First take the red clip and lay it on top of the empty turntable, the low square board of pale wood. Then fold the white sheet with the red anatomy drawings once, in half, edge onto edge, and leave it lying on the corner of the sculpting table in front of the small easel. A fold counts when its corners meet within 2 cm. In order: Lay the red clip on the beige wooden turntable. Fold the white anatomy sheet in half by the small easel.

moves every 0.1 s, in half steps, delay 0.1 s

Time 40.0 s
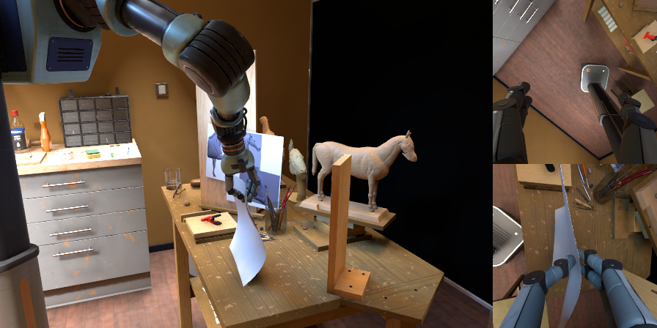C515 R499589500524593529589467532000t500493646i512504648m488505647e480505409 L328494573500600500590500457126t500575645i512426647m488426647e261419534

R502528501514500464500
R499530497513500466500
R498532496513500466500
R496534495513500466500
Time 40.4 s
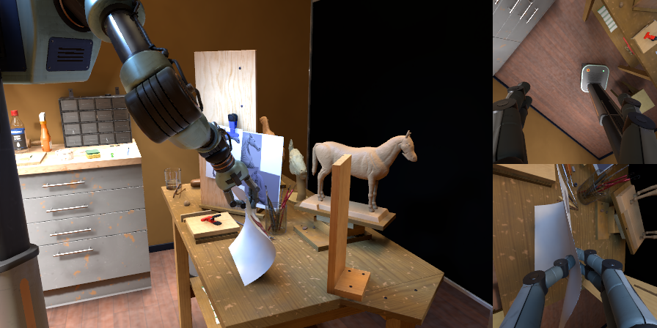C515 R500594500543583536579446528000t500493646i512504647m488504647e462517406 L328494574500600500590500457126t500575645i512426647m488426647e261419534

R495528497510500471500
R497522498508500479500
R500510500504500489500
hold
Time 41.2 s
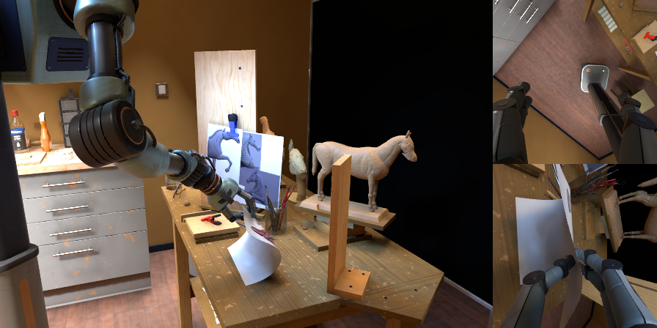C515 R499601500560568542565428523000t500493646i512504647m488504647e441527407 L328494574500600500590500457126t500575645i512426647m488426647e261419534

hold
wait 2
R499506502502504492500
R494516506502508485500
R488526509501512478500
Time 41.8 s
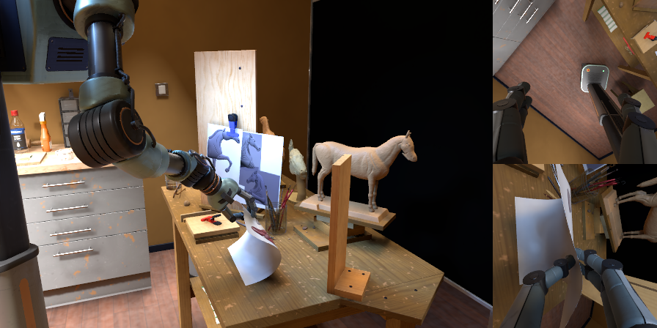C515 R499602500563566541563426522000t500493646i512504647m488504647e436530410 L328494574500600500590500457126t500575645i512426647m488426647e261419534

R484530512503514471500
R481536512504516470500
R483540513503514471500
R488558514503512474500
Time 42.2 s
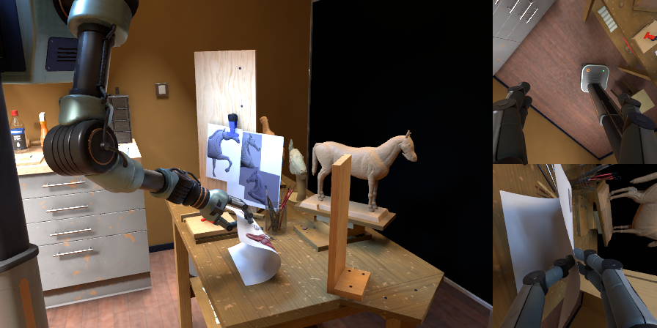C515 R496608503579551534549414515000t500493646i512504647m488504647e420538423 L327494574500600500590500457126t500575645i512426647m488426647e261419534

R489570512503510479500
R492564509500506496500
R495550504496502511500
R499538497492500526500
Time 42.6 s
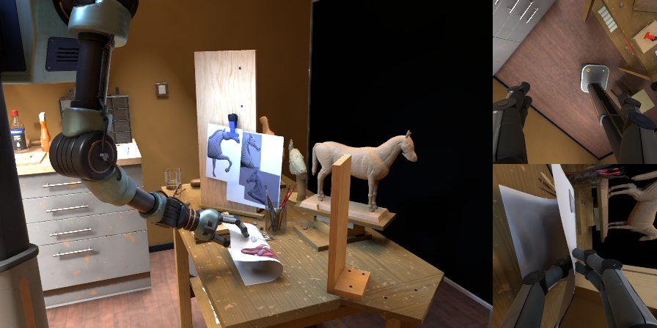C515 R494622505585544529542410511000t500493646i512504647m488504647e420543436 L328494574500600500590500457126t500575645i512426647m488426647e261419534

R500528496491500532500
R502522497490500533500
R501518498490500533500
R501512498492500534500
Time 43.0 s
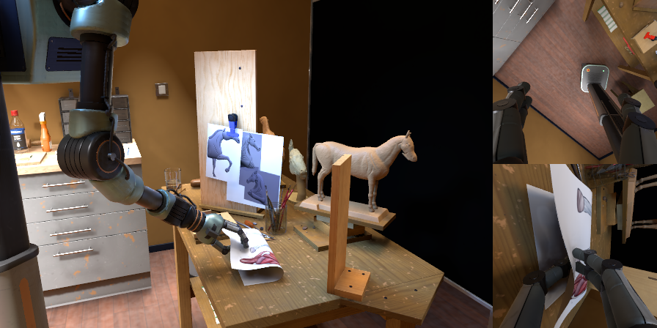C515 R494628505574562526560422517000t500493646i512504647m488505647e424542434 L327494574500600500590500457126t500575645i512426647m488426647e261419534

R501510498492500534500
R501510498493500528500
R500508500494500522500
hold
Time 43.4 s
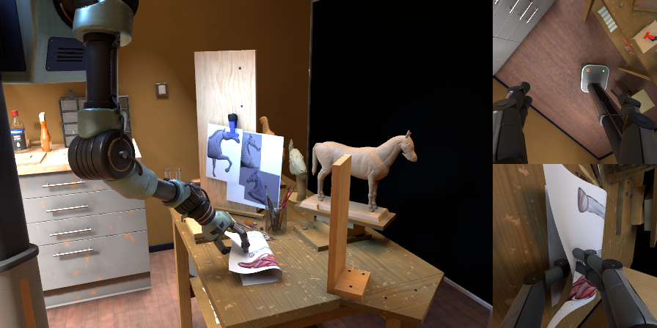C515 R494631505558578522576438521000t500493646i512504648m488505647e430542432 L328494574500600500590500457126t500575645i512426647m488426647e261419534

hold
R499500497499500502500
hold
hold
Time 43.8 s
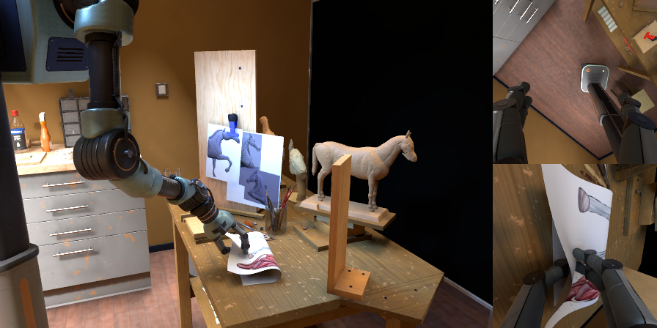C515 R494631505555581521578441522000t500493646i512504648m488505647e430542432 L327494574500600500590500457126t500575645i512426647m488426647e261419534

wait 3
R501500498
hold
hold
R503506499498500503500
R504512500497502505500
R508518502493502508500
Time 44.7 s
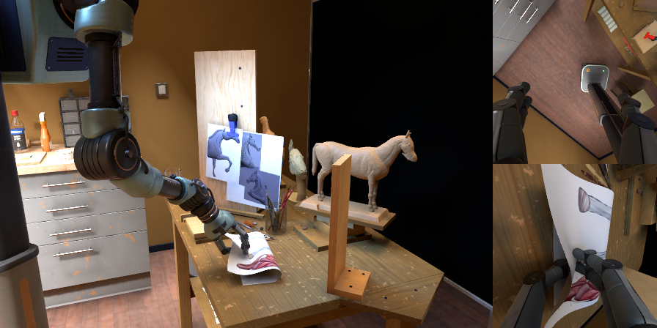C515 R494632505554581520578442522000t500493646i512504648m488505647e432542434 L327494574500600500590500457126t500575645i512426647m488426647e261419534

R508522502491502511500
R510518503492502509500
R506514501493502508500
R503508499
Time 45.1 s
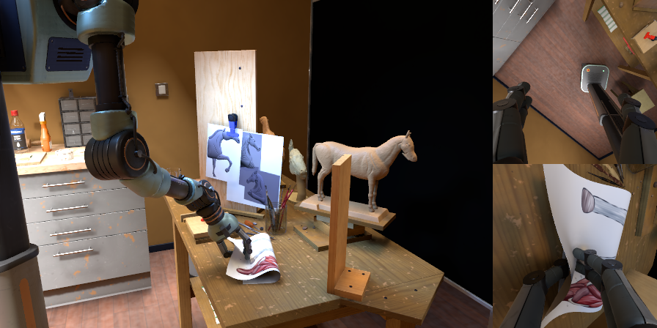C515 R496636506550586515582448524000t500493646i512505648m488505647e435544438 L328494574500600500590500457126t500575645i512426647m488426647e261419534

hold
hold
hold
hold
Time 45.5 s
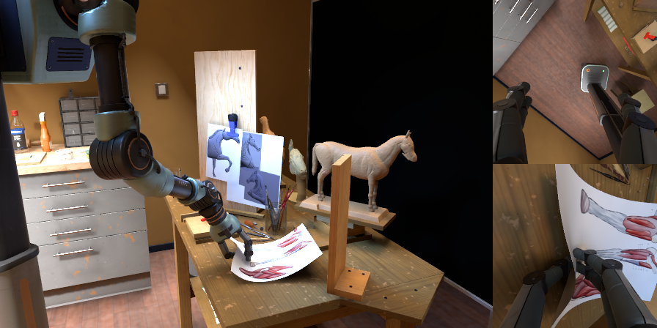C515 R496637506549586514583450524000t500493646i512505648m488505647e435544439 L328494574500600500590500457126t500575645i512426647m488426647e261419534

hold
hold
hold
hold
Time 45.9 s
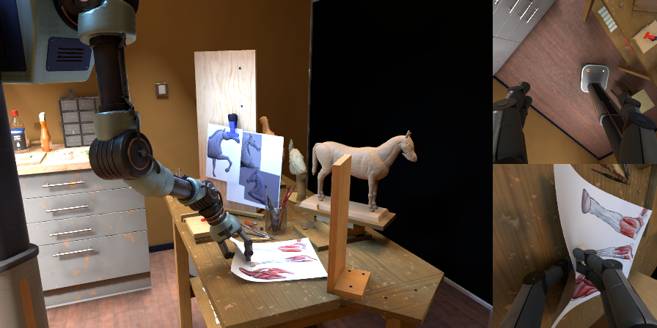C515 R496637506549586514583450524000t500493646i512505648m488505647e435544439 L328494574500600500590500457126t500575645i512426647m488426647e261419534

hold
hold
R504482498500502507500
R505462496502504517500
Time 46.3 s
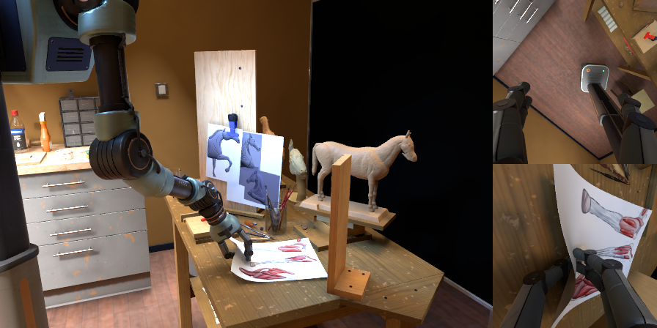C515 R496637506548587514583450524000t500493646i512505648m488505647e436543438 L328494574500600500590500457126t500575645i512426647m488426647e261419534

R507442495501508526500
R510432494501510531500
R510422494501510535500
R505420491501508535500
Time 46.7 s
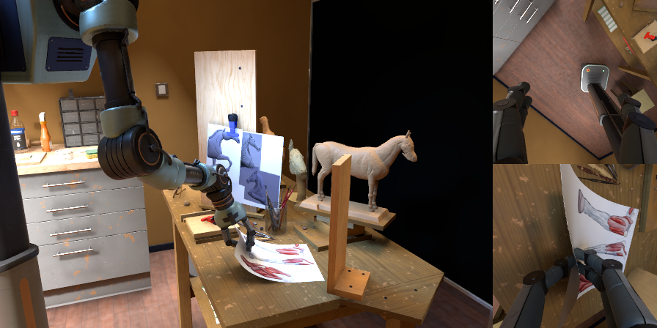C515 R497624505532594512592466518000t500493646i512505648m488505647e448539431 L328494574500600500590500457126t500575645i512426647m488426647e261419534

R502414492501504535500
R499410490500500537500
R495404488500498537500
R492402486501496535500
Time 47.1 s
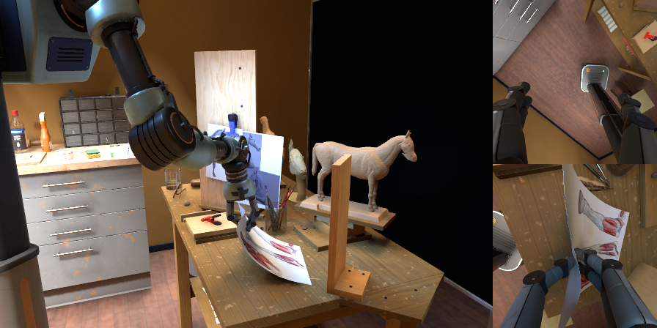C515 R497606503507599512598491517000t500494646i512505648m488505647e468527423 L328494574500600500590500457126t500575645i512426647m488426647e261419534

R488400484500496528500
R487402483500496521500
R486418485500498512500
R485438489499498506500
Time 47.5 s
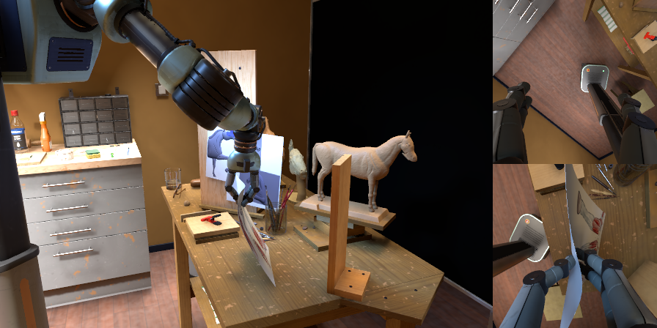C515 R494588501490599512598507519000t500494646i512505648m488505647e484509419 L328494574500600500590500457126t500575645i512426647m488426647e261419534

R490466494
hold
R498498499
hold
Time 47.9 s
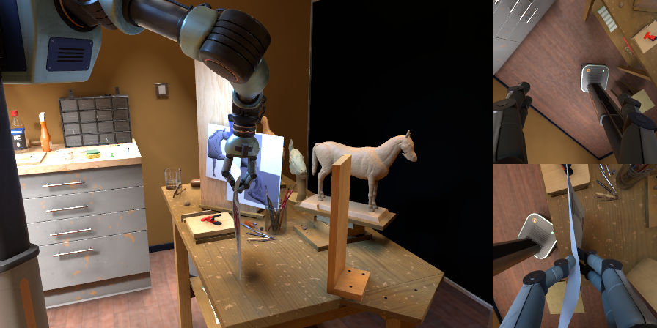C515 R492580499488599511597510520000t500494646i512505648m488505647e494493419 L328494574500600500590500457126t500575645i512426647m488426647e261419534

hold
hold
hold
R497498498
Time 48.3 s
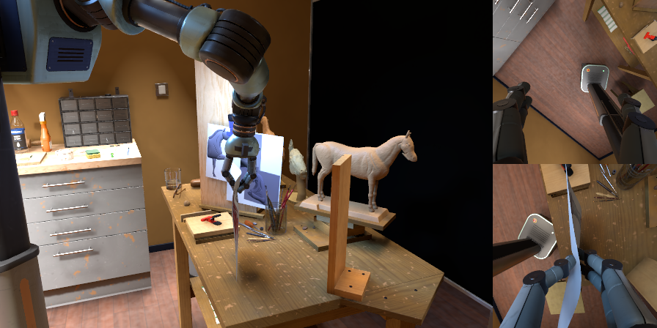C515 R492580499488599511597510520000t500494646i512505648m488505647e494493419 L328494574500600500590500457126t500575645i512426647m488426647e261419534

hold
hold
R499498497
hold
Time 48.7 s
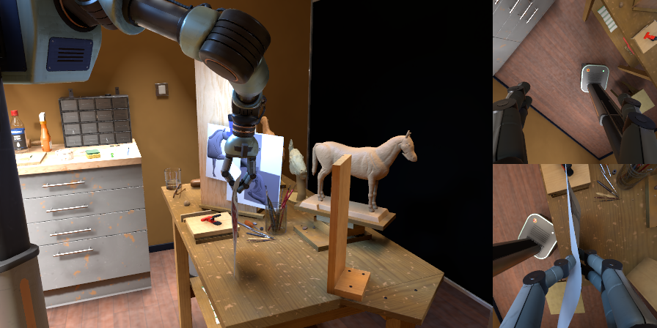C515 R492580499488599511597510520000t500494646i512505648m488505647e494493419 L328494574500600500590500457126t500575645i512426647m488426647e261419534

hold
hold
hold
hold
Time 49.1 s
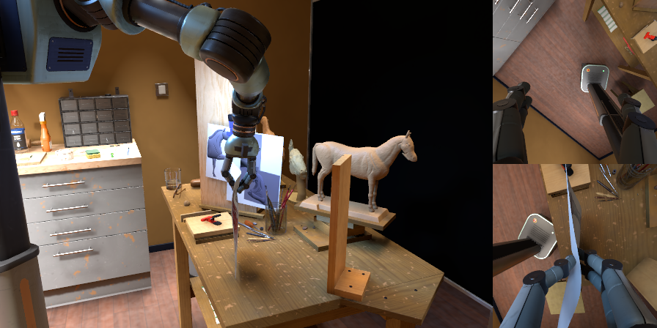C515 R492580499488599511597510520000t500494646i512505648m488505647e494492419 L328494574500600500590500457126t500575645i512426647m488426647e261419534

R505504499502500492500
R513510501505500484500
R521516503505502475500
R528520504507502467500
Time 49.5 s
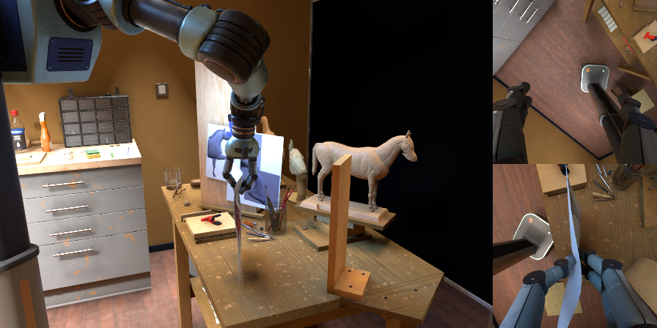C515 R494582500495599513598502520000t500494646i512505648m488505647e492496418 L328494574500600500590500457126t500575645i512426647m488426647e261419534

R530524504508502463500
R529524503508502463500
R524524502508502463500
R518524501508504463500
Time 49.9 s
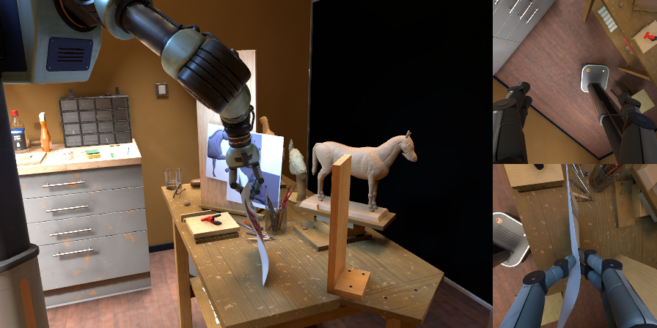C515 R501587501521596518595476518000t500494646i512505648m488504647e480510414 L328494574500600500590500457126t500575645i512426647m488426647e261419534

R512526500507504465500
R505528499505504464500
R501528498506504462500
R497530498506504462500
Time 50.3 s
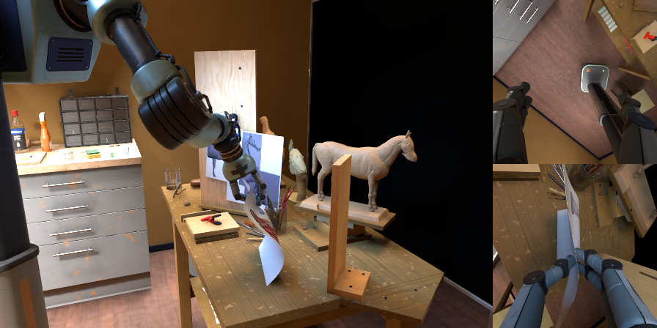C515 R504592501542589520588455515000t500493646i512505648m488504647e465522413 L328494574500600500590500457126t500575645i512426647m488426647e261419534

R495532497506504462500
R493536496504504461500
R492538498503504463500
R492540498505504464500
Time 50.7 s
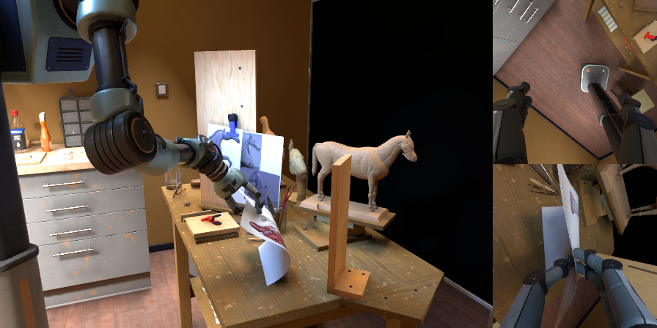C515 R503600501567571521571430510000t500493646i512504648m488504647e435536418 L328494574500600500590500457126t500575645i512426647m488426647e261419534

R492540498505502464500
R493546496505502464500
R492558498505502464500
R492568498504500470500
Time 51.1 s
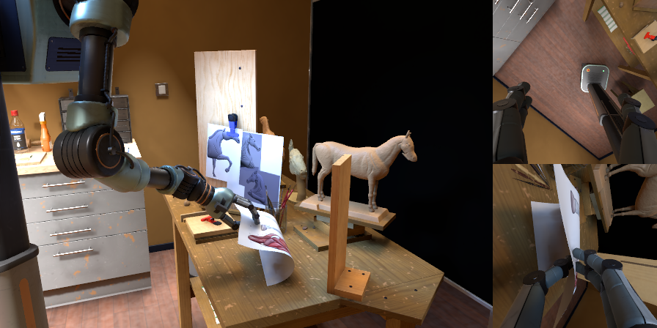C515 R502609501583551522551414506000t500493646i512504647m488504647e423540428 L327494574500600500590500457126t500575645i512426647m488426647e261419534

R493568500501500487500
R498558499500500504500
R501544498495498520500
R502530497492498530500
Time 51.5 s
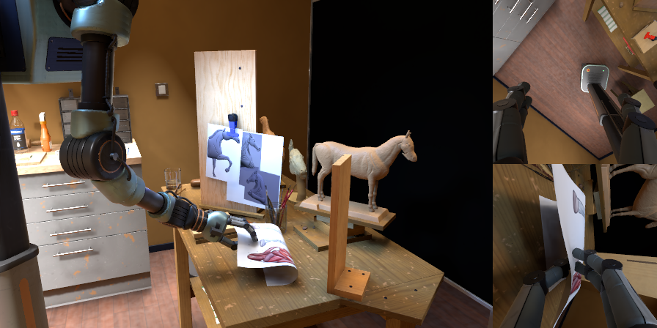C515 R501623501586546522545411506000t500493646i512504647m488504647e424543435 L327494574500600500590500457126t500575645i512426647m488426647e261419534

R502520497491498536500
R504512498492498537500
R503508499492498537500
R503508499493498535500
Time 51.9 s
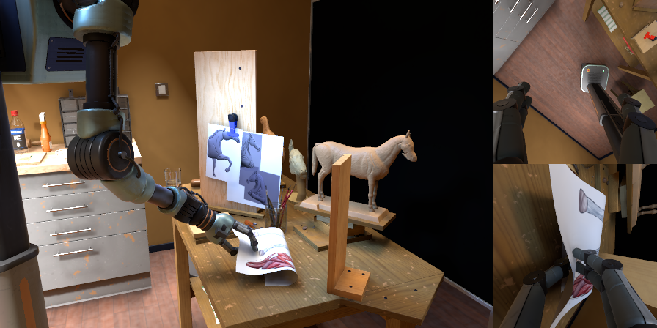C515 R501627501572567520566426511000t500493646i512504648m488504647e430542432 L327494574500600500590500457126t500575645i512426647m488426647e261419534

R503506499495498529500
R502504501496498523500
R500502500496500514500
hold
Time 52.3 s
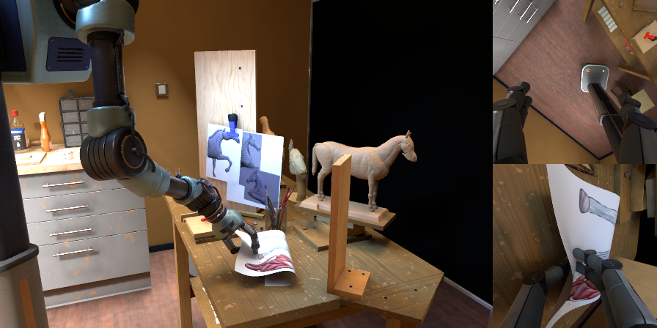C515 R501629501558579518578439515000t500493646i512504648m488505647e435541430 L328494574500600500590500457126t500575645i512426647m488426647e261419534

hold
hold
R510500499500502500500
R521498500499506502500
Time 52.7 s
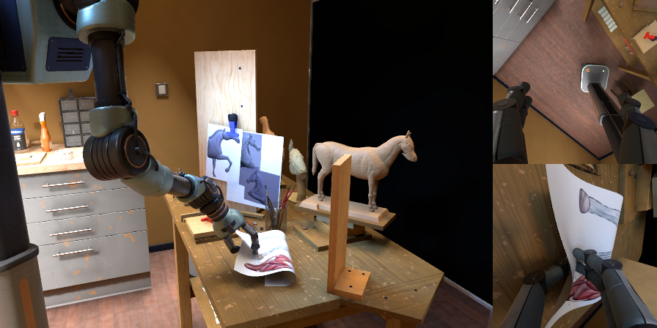C515 R501629501557581517579441515000t500493646i512505648m488505647e436541431 L327494574500600500590500457126t500575645i512426647m488426647e261419534

R535498504498508503500
R541498505497510505500
R544498507497512505500
R543498506500512504500
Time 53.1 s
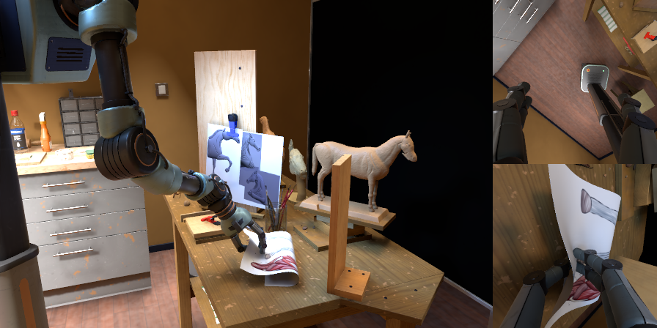C515 R508629502556582512582443511000t500493646i512505648m488505647e443542435 L328494574500600500590500457126t500575645i512426647m488426647e261419534

R535496507500510504500
R528496504499506502500
R513498501
R504498498500502500500
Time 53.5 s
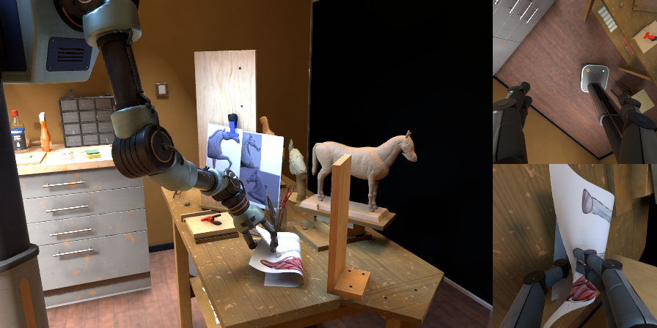C515 R515629503554583508583445506000t500493646i512505648m488505647e447542439 L328494574500600500590500457126t500575645i512426647m488426647e261419534

hold
hold
R514498499498506503500
R527506502496510507500
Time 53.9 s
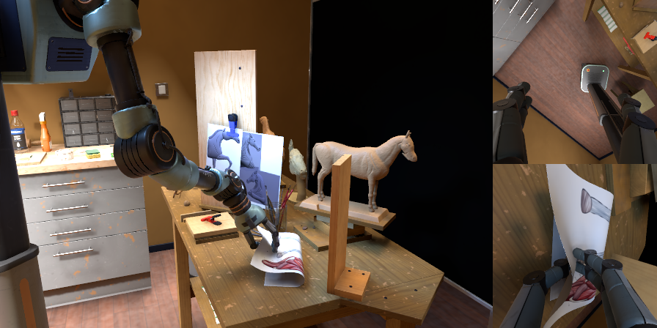C515 R515628503554584507584445506000t500493646i512505648m488505647e448542439 L328494574500600500590500457126t500575645i512426647m488426647e261419534

R525544501495508509500
R513578498494504506500
R501558498
hold
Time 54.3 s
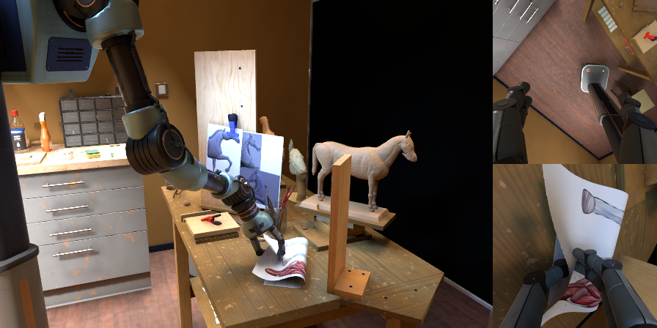C515 R520637503551586502586449503000t500493646i512505648m488505647e451543448 L328494574500600500590500457126t500575645i512426647m488426647e261419534

hold
R498504496501500503500
hold
hold
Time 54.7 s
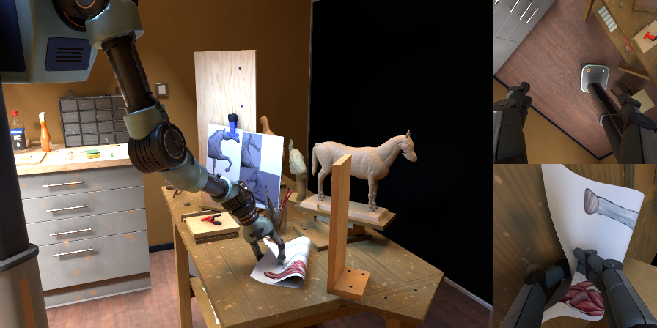C515 R520639503551586502586449503000t500495645i512505648m488506647e451543450 L327494574500600500590500457126t500575645i512426647m488426647e261419534

hold
hold
R502504497499500513500t500510495i500487494m500488495
R505502496497500529500t500518490i500480490m500482491
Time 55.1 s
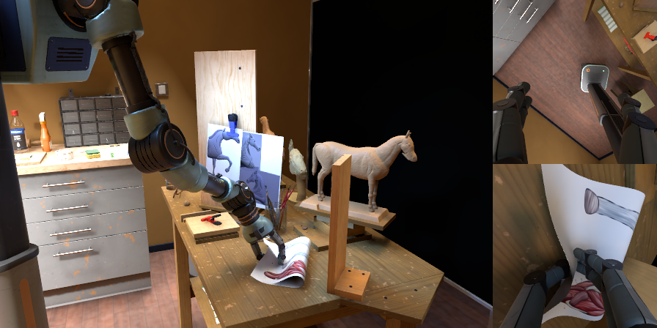C515 R520639504548588502588452504000t500496645i512505648m488506647e452542450 L327494574500600500590500457126t500575645i512426647m488426647e261419534

R507502495498500536500t500524484i500475486m500476487
R509504496499500538500t500524484
R509502496499500541500
R509504496499500541500
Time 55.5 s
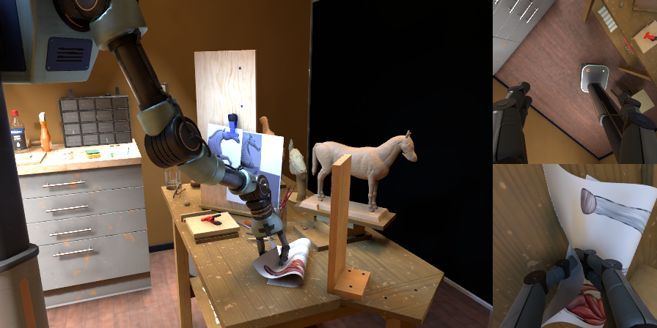C515 R521639504524597501597476504000t500497644i512504647m488504647e462539454 L327494574500600500590500457126t500575645i512426647m488426647e261419534

R507504495499500538500
R506506497499500534500t500523486
R505508496499500522500t500515491i500485491m500486492
R502510497t500500498i500500497m500500497
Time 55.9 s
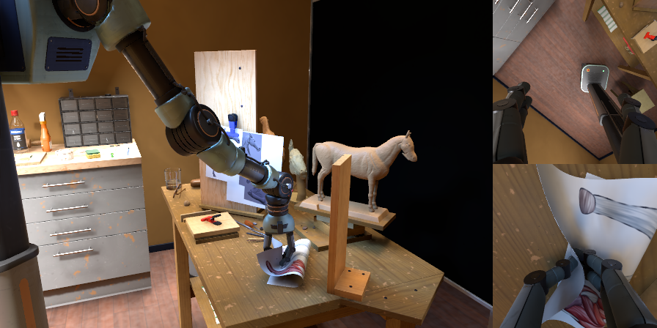C515 R522639504502600500600498504000t500497643i512503646m488503646e471534463 L327494574500600500590500457126t500575645i512426647m488426647e261419534

R502510497500500500500t500488502i500510500m500510500
R505510496499500497500t500486503i500512501m500512501
R506508497499500497500t500488503i500511502m500512502
R505508496t500489503i500510502m500511503
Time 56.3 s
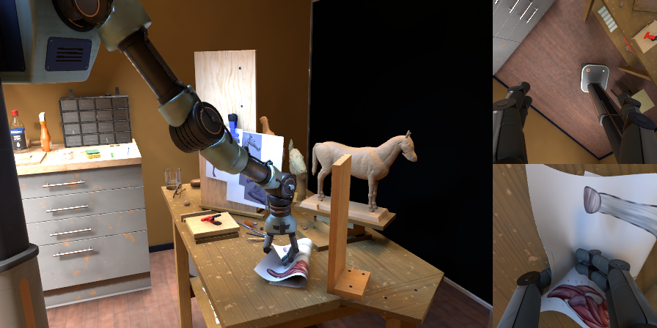C515 R524639504503600500600497503005t500489644i512512646m488510645e471534464 L327494574500600500590500457126t500575645i512426647m488426647e261419534

Rt500490502i500508501m500510502
Rt500491503i500506501m500509502
Rt500494502i500503501m500506502
Rt500501501i500497500m500499501
